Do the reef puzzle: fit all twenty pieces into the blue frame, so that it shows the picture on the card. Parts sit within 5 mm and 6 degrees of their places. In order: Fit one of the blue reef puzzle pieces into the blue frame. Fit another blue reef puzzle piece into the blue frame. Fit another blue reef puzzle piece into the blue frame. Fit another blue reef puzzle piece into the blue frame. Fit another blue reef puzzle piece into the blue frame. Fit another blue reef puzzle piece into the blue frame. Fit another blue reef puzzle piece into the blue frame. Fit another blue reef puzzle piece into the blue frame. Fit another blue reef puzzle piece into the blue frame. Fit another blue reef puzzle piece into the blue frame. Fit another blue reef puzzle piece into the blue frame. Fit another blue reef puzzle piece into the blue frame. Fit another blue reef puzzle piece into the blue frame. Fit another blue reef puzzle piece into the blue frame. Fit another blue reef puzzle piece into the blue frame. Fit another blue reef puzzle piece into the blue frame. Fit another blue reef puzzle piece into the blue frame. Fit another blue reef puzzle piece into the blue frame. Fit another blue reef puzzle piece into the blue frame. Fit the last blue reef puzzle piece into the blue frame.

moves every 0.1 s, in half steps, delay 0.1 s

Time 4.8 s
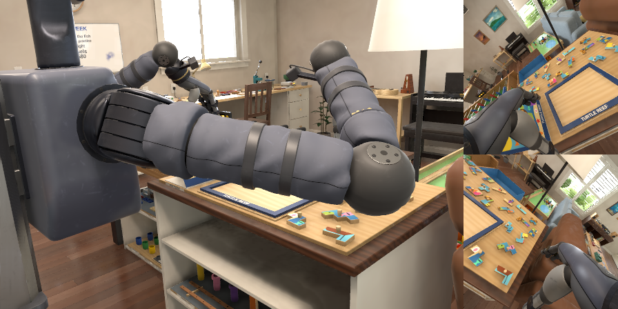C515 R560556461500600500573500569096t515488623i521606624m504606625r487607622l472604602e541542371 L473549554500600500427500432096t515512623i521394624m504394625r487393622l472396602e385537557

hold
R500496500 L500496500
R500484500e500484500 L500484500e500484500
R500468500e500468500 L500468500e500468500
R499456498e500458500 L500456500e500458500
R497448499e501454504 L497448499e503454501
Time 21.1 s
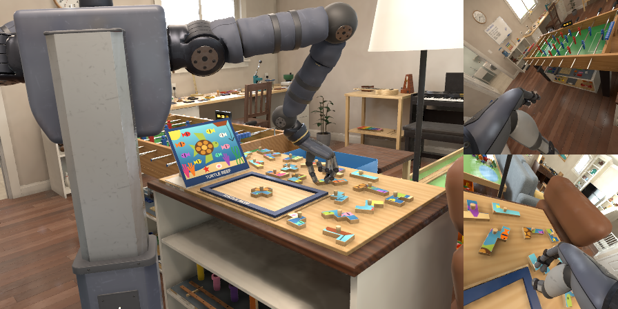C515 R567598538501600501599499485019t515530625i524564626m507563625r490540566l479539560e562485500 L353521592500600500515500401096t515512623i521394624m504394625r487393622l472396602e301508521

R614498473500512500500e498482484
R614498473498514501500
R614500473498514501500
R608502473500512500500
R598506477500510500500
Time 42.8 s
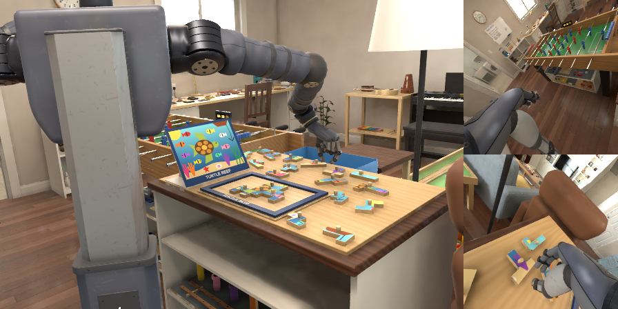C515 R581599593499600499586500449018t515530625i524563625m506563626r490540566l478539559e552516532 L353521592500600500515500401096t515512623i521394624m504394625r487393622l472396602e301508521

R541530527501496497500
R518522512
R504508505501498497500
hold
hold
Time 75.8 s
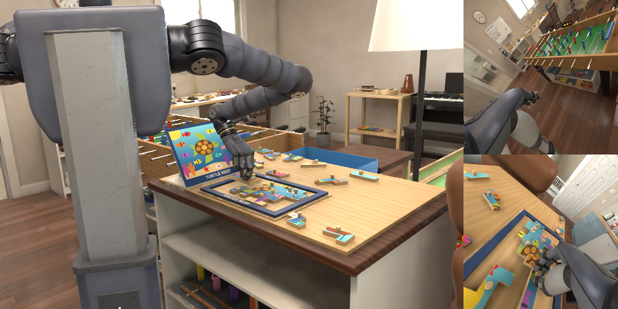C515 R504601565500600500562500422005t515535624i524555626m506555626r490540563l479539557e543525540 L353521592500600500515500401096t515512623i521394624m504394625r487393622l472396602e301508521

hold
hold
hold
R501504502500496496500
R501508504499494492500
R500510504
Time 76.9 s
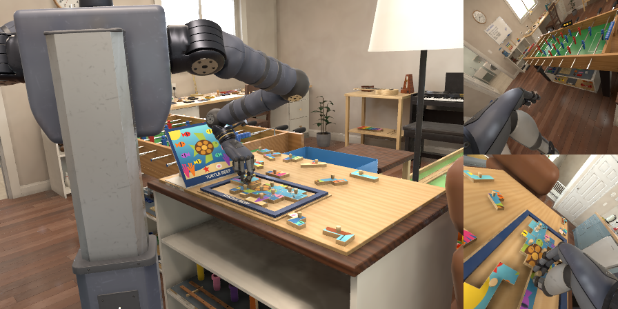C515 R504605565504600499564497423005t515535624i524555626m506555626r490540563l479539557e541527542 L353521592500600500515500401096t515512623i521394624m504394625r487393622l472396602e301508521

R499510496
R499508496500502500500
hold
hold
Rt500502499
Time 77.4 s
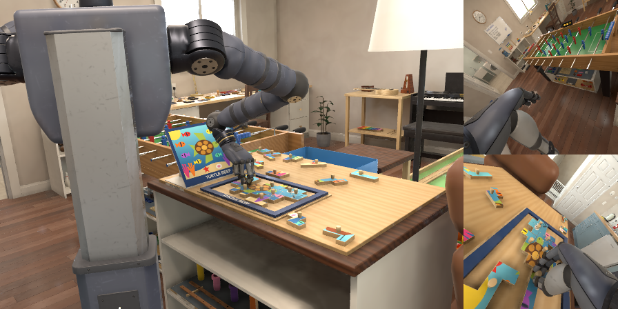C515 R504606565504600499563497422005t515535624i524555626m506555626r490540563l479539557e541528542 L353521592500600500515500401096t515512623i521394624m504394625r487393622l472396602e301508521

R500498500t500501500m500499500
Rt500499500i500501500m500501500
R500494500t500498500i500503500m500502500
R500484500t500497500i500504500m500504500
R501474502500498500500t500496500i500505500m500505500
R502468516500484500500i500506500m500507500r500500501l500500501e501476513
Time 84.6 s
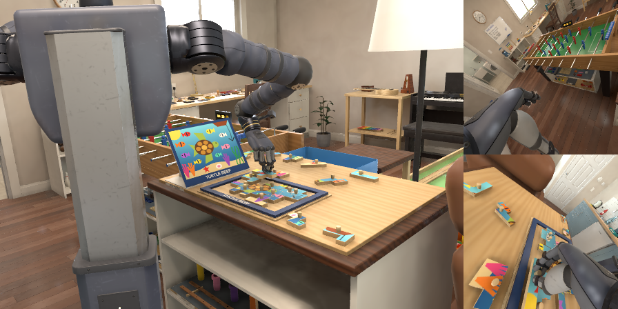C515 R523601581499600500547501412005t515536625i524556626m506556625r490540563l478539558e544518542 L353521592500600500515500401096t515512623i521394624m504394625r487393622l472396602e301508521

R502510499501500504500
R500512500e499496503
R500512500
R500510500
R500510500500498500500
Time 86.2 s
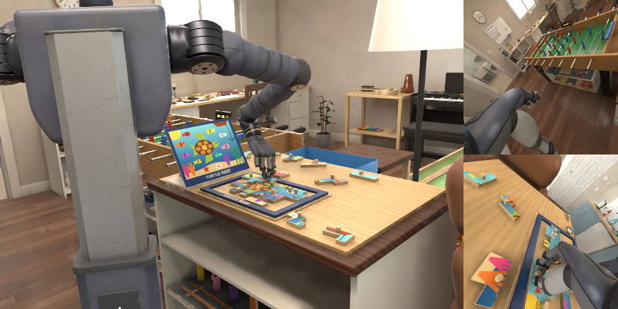C515 R522606581496600501548503412007t515535625i524557626m506556625r490540563l478539557e543519543 L353521592500600500515500401096t515512623i521394624m504394625r487393622l472396602e301508521

R501472502500498500500t500495500i500505500m500505500
R506468509500486500500i500505500m500505500r500500501l501500501
R511470517499470498500t500498500r500500502
R516480530499454498500r500500502
R520490540501442497500r500500502l500500501
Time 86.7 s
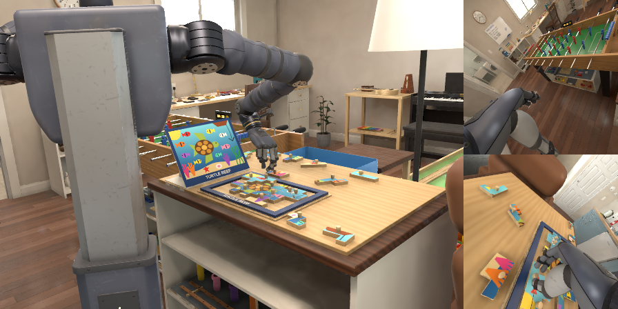C515 R525599585496600500565502424018t515530625i524563626m506563625r490540565l479539559e544516543 L353521592500600500515500401096t515512623i521394624m504394625r487393622l472396602e301508521

R521496543500436496500
R520500541500434496500i499500500
R520506540501438497500
R520512535501446497500
R515520526502460499500
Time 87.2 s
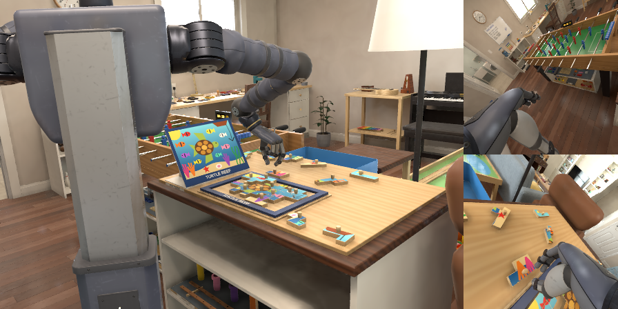C515 R530599595499600499595500467018t515530625i523563626m506563625r490540566l478539559e544515544 L353521592500600500515500401096t515512623i521394624m504394625r487393622l472396602e301508521

R510524515502474499500
R505516507502486499500
R501506502
hold
hold
R500512500
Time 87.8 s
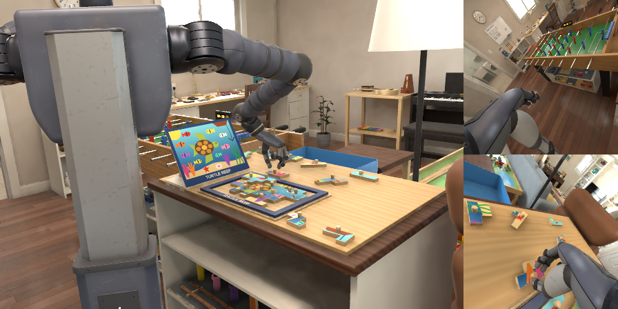C515 R532603599500600500599500485018t515530625i523563626m506563625r490540566l478539559e544516544 L353521592500600500515500401096t515512623i521394624m504394625r487393622l472396602e301508521

R500524500t500505500i500495500m500496500
R499524498t500506500i500494500m500495500
R499516498t500506500i500494500m500495500
R500506500t500506500i500494500m500495500
Rt500506500i500494500m500495500
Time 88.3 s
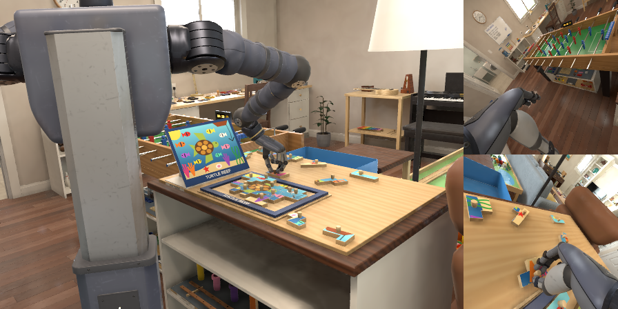C515 R532608598500600500599500484007t515536625i524557626m506558625r490540566l478539559e543518544 L353521592500600500515500401096t515512623i521394624m504394625r487393622l472396602e301508521

Rt500500499i500499499m500495500
Rt500504498i499496498m500499499r500500499
R500496500r500500498l501500499
R500468500i500497499l501500498
R497440499500504500500t501505499r500501498
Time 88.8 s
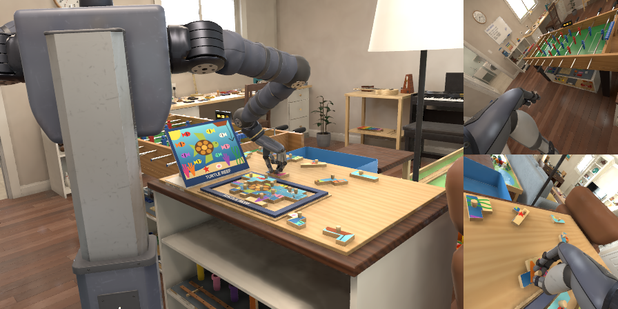C515 R532607598500600500599500484005t514536625i524555626m506556625r490540565l479539559e543516544 L353521592500600500515500401096t515512623i521394624m504394625r487393622l472396602e301508521

R485440489500532500500
R469454476500560500500
R459474473500576500500e481500523
R457490472500582500500
R456498470498586501500
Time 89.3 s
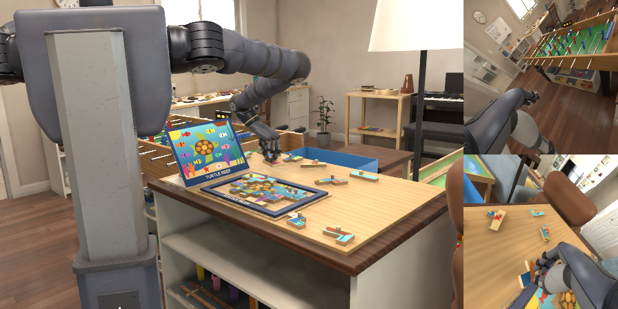C515 R526595594500600501586501449004t515537625i525555626m506557625r490541563l479539558e542514546 L353521592500600500515500401096t515512623i521394624m504394625r487393622l472396602e301508521

R457500467498586501500
R460500468498584501500
R458500469500584500500
R458502469500584500500
R458500469501584502500
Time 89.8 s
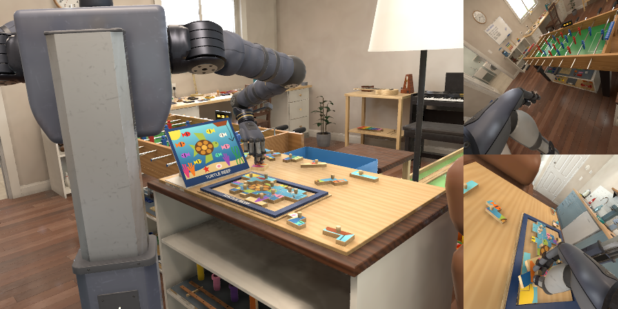C515 R513595585501600501516500401004t515537625i525555626m506557625r490541563l479539558e541519546 L353521592500600500515500401096t515512623i521394624m504394625r487393622l472396602e301508521

R458500469501584502500
R458500469501584502500
R460500468501584502500
R460500468501584502500
R458500469501586502500
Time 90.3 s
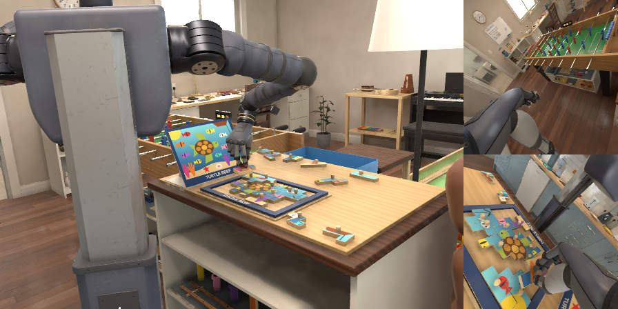C515 R502595577501600501442501419004t515537625i525555626m506557625r490541563l479539558e549518535 L353521592500600500515500401096t515512623i521394624m504394625r487393622l472396602e301508521

R458502469501586502500
R458502469501584502500
R458502469501582502500
R460506470503578501500
R466514474502568499500
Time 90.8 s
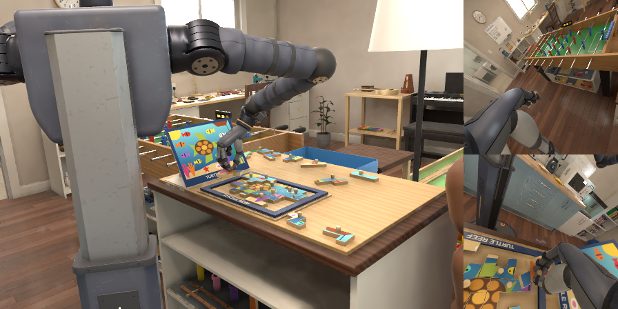C515 R492595570501600500403500476004t515537625i525555626m506557625r490541563l479539558e557512523 L353521592500600500515500401096t515512623i521394624m504394625r487393622l472396602e301508521

R478524483501546502500
R487534490501522502500
R495524498
R498508501
hold
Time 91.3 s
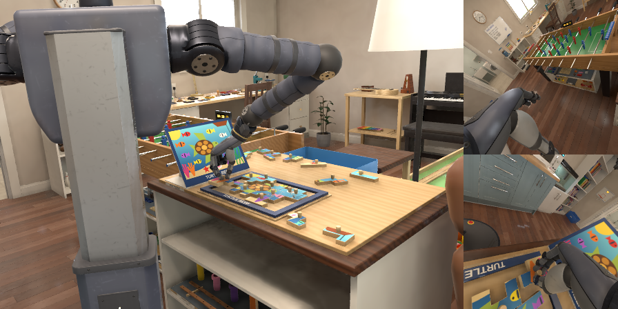C515 R486601566500600500401500512004t515537625i525555626m506557625r490541563l479539558e558511519 L353521592500600500515500401096t515512623i521394624m504394625r487393622l472396602e301508521

R501500497
hold
R504504499501502502500
R504508500500504504500
R504512500
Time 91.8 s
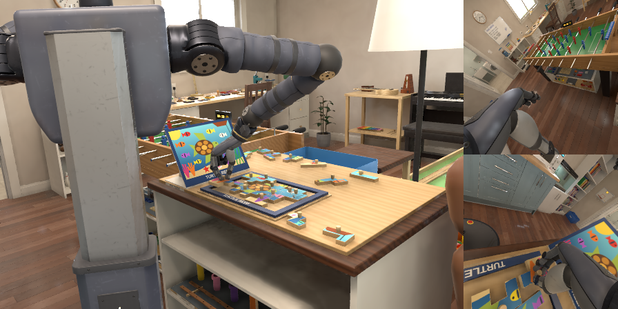C515 R487602566499600500401499513004t515537625i525555626m506557625r490541563l479539558e558511518 L353521592500600500515500401096t515512623i521394624m504394625r487393622l472396602e301508521

R503510501
R500510500
R499510498
R499510498
R499510498
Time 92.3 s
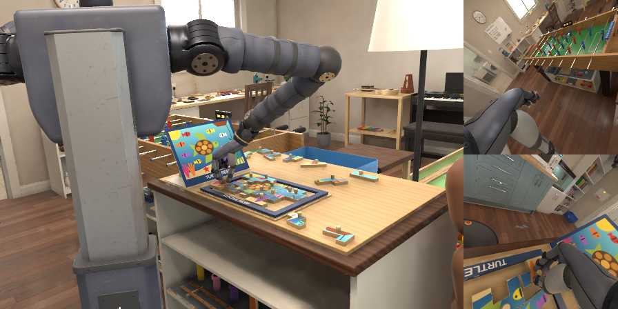C515 R487604566498600500401498514004t515537625i525555626m506557625r490541563l479539558e558512519 L353521592500600500515500401096t515512623i521394624m504394625r487393622l472396602e301508521

R497510499
R497508499
R498504501
hold
hold
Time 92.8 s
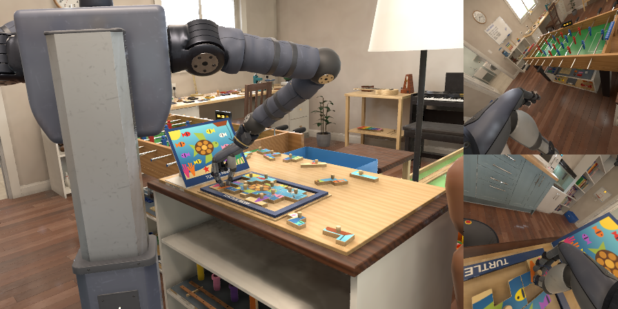C515 R487606566498600500401499514004t515537625i525555626m506557625r490541563l479539558e558514520 L353521592500600500515500401096t515512623i521394624m504394625r487393622l472396602e301508521

R500500500t501502500i499499500
R500498500t500501500i500499500m500499500
Rt500499500i500501500m500502500
R500496500t500497500i500503500m500503500
R500484500t500496500i500504500m500504500
R504472500500502500500t500494500i500507500m500506500r500500501
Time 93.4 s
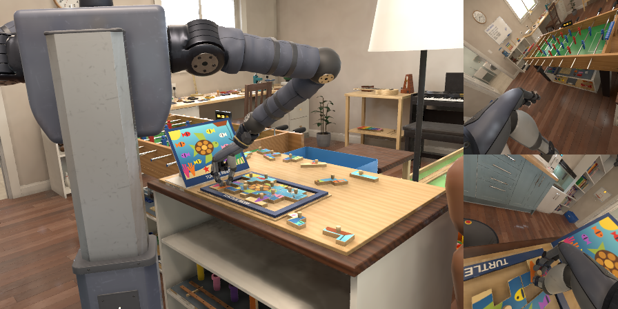C515 R487605566498600500401498514010t515534625i524558626m506560626r490541563l479539558e558513519 L353521592500600500515500401096t515512623i521394624m504394625r487393622l472396602e301508521

R525468503500508500500m500504500r500500502l500500501
R552468506500518500500t500498500i499504500l500500502
R581478509500528500500
R602490514500534500500r500499501
R611498515500538500500
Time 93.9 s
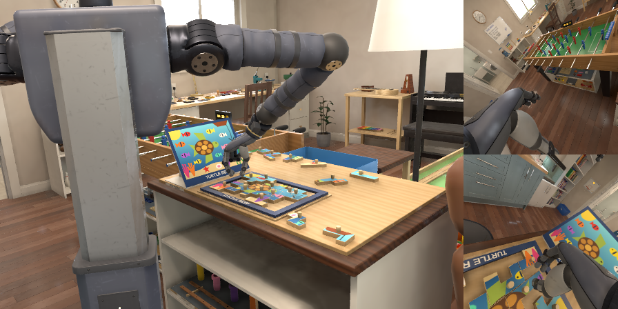C515 R500598568499600500404499530019t514530625i524564626m506564626r490541565l479539559e561505513 L353521592500600500515500401096t515512623i521394624m504394625r487393622l472396602e301508521

R612502516500538500500
R611502515500538500500
R611500515500538500500
R611500515499538498500e505486479
R609500515499538498500e503496481
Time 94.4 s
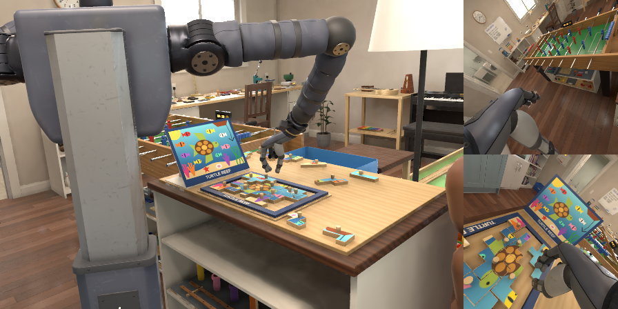C515 R534599572499600500423499564019t515530625i524564626m506564626r490540566l479539559e563495504 L353521592500600500515500401096t515512623i521394624m504394625r487393622l472396602e301508521

R609500515500538500500
R608500513500538500500
R608500513499538498500
R609500515499538498500
R609500515499538498500
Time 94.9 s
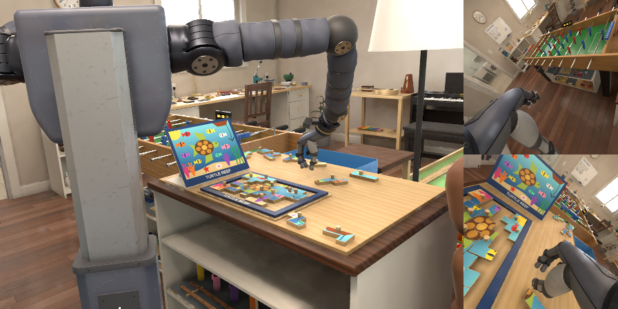C515 R561598576499600500448499585019t515530625i524564626m506564626r490540566l479539559e563495502 L353521592500600500515500401096t515512623i521394624m504394625r487393622l472396602e301508521

R609500515499538498500
R609500515499538498500
R607500516500536500500
R605502515502536499500
R597508511499534498500
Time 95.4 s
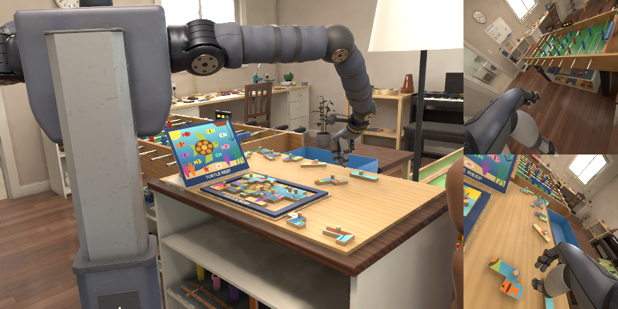C515 R593599580499600500484499599019t515530625i524564626m506564626r490540566l479539559e562502509 L353521592500600500515500401096t515512623i521394624m504394625r487393622l472396602e301508521

R575520509499526498500
R550528506499518498500
R523522504
R507508502
hold
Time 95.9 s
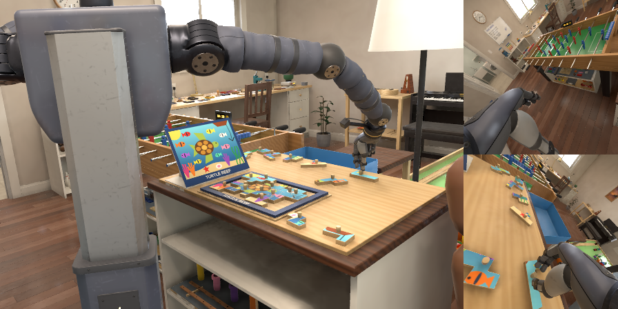C515 R605603582499600500498500600019t515530625i524564626m506564626r490540566l479539559e559511516 L353521592500600500515500401096t515512623i521394624m504394625r487393622l472396602e301508521

hold
hold
hold
R499512498
R499524496t500506500i500494500m500495500
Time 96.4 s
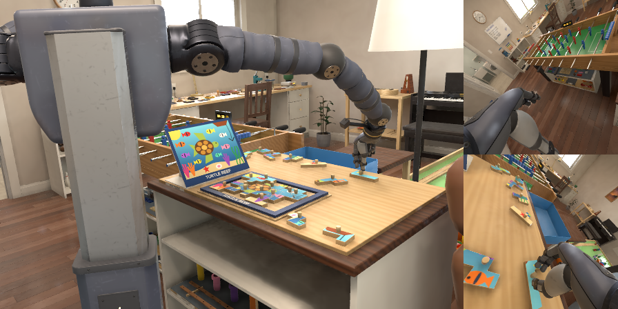C515 R605604582500600500498500600019t515530625i524564626m506564626r490540566l479539559e559511516 L353521592500600500515500401096t515512623i521394624m504394625r487393622l472396602e301508521

R497524499t500507500i500493500
R498516501t500507499i500493499m500494499
Rt500507499i500493499m500494499
R500502500t500502500i500494500m500495500
Rt501503499i500499500m500500499
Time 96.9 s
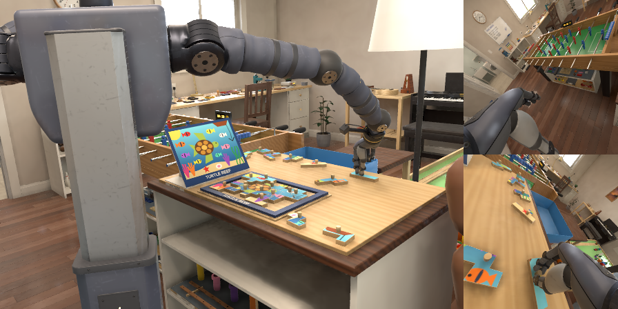C515 R605608582500600500498500600005t515537625i524556626m506557626r490540566l479539559e558515518 L353521592500600500515500401096t515512623i521394624m504394625r487393622l472396602e301508521

Ri499500499m500500499r500501498l500500499
R499496498l500500498
R500470500r500501498
R497442499502496499500
R482436492502474499500
